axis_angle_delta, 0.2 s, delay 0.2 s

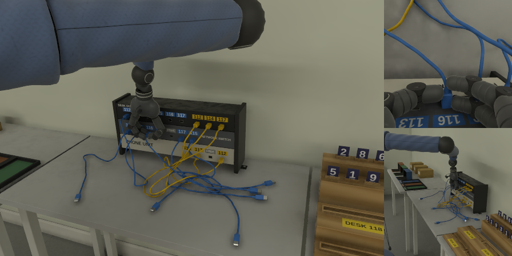R 818 -161 114, 17 12 -98, 8 99 14, 5, tips 0 -17 158, 15 6 160, -15 15 161. Base. Camera -197 -680 624, 87 29 -39, 30 -95 -4

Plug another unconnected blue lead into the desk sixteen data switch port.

position: 1.5 -0.2 0.0; rotation: -0.70 0.53 -0.49 0.6; gripper: 0.0; thumb: 0.0 2.1 -1.3; index: 0.0 -1.8 -1.1; middle: 0.0 -1.9 -1.2
base: 0.0 0.0 0.0
